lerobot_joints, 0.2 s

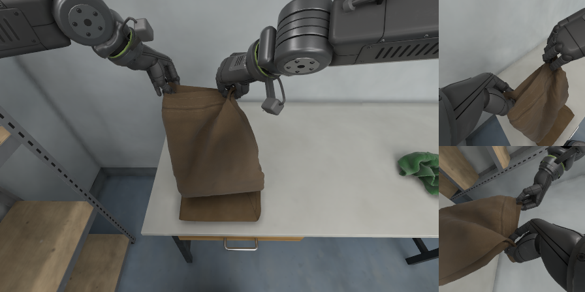R joints 132 35 -117 118 80 -40 19, 503 -33 1249, 45 -12 -89, 39 92 7, 0, tips 14 37 103, 19 51 106, 0 48 106, -10 41 102, -23 42 92. L joints 126 47 -112 108 105 -54 52, 505 102 1247, -21 -30 -93, -96 25 13, 0, tips 9 -44 100, 18 -50 106, 1 -51 106, -11 -43 102, -24 -44 92. Torso joints 836. Base. Head 0 49. Camera 132 1 1503, 66 0 -75, 0 -100 0
{"right_j1.pos": 132.1, "right_j2.pos": 35.4, "right_j3.pos": -116.9, "right_j4.pos": 118.3, "right_j5.pos": 79.9, "right_j6.pos": -39.6, "right_j7.pos": 18.9, "right_grip.pos": 0, "right_thumb_x.pos": 14.0, "right_thumb_y.pos": 36.7, "right_thumb_z.pos": 102.9, "right_index_x.pos": 19.0, "right_index_y.pos": 50.7, "right_index_z.pos": 106.1, "right_middle_x.pos": 0.0, "right_middle_y.pos": 47.6, "right_middle_z.pos": 106.0, "right_ring_x.pos": -10.4, "right_ring_y.pos": 40.8, "right_ring_z.pos": 102.0, "right_little_x.pos": -22.9, "right_little_y.pos": 42.4, "right_little_z.pos": 91.9, "left_j1.pos": 125.7, "left_j2.pos": 47.0, "left_j3.pos": -111.9, "left_j4.pos": 108.1, "left_j5.pos": 105.4, "left_j6.pos": -54.4, "left_j7.pos": 51.9, "left_grip.pos": 0, "left_thumb_x.pos": 9.1, "left_thumb_y.pos": -43.7, "left_thumb_z.pos": 99.8, "left_index_x.pos": 18.1, "left_index_y.pos": -49.9, "left_index_z.pos": 105.8, "left_middle_x.pos": 0.6, "left_middle_y.pos": -51.4, "left_middle_z.pos": 106.5, "left_ring_x.pos": -10.7, "left_ring_y.pos": -43.1, "left_ring_z.pos": 102.4, "left_little_x.pos": -23.6, "left_little_y.pos": -43.8, "left_little_z.pos": 91.7, "t1.pos": 835.5, "forward.pos": 0.0, "left.pos": 0.0, "turn_left.pos": 0.0, "pan.pos": 0.0, "tilt.pos": 48.7}

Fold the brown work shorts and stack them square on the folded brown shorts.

{"right_j1.pos": 133.2, "right_j2.pos": 33.6, "right_j3.pos": -116.5, "right_j4.pos": 113.7, "right_j5.pos": 81.6, "right_j6.pos": -41.4, "right_j7.pos": 15.4, "right_grip.pos": 0, "right_thumb_x.pos": 19.5, "right_thumb_y.pos": 71.0, "right_thumb_z.pos": 79.0, "right_index_x.pos": 16.2, "right_index_y.pos": 25.2, "right_index_z.pos": 93.7, "right_middle_x.pos": 3.9, "right_middle_y.pos": 33.8, "right_middle_z.pos": 99.1, "right_ring_x.pos": -11.0, "right_ring_y.pos": 41.1, "right_ring_z.pos": 102.2, "right_little_x.pos": -22.8, "right_little_y.pos": 42.4, "right_little_z.pos": 91.9, "left_j1.pos": 125.8, "left_j2.pos": 45.0, "left_j3.pos": -110.5, "left_j4.pos": 103.3, "left_j5.pos": 106.0, "left_j6.pos": -54.8, "left_j7.pos": 50.3, "left_grip.pos": 0, "left_thumb_x.pos": 17.6, "left_thumb_y.pos": -70.0, "left_thumb_z.pos": 80.5, "left_index_x.pos": 16.5, "left_index_y.pos": -25.1, "left_index_z.pos": 93.4, "left_middle_x.pos": 3.6, "left_middle_y.pos": -36.9, "left_middle_z.pos": 98.9, "left_ring_x.pos": -10.4, "left_ring_y.pos": -41.7, "left_ring_z.pos": 101.8, "left_little_x.pos": -23.5, "left_little_y.pos": -43.8, "left_little_z.pos": 91.7, "t1.pos": 835.8, "forward.pos": 0.1, "left.pos": 0.0, "turn_left.pos": 0.0, "pan.pos": 0.0, "tilt.pos": 48.7}
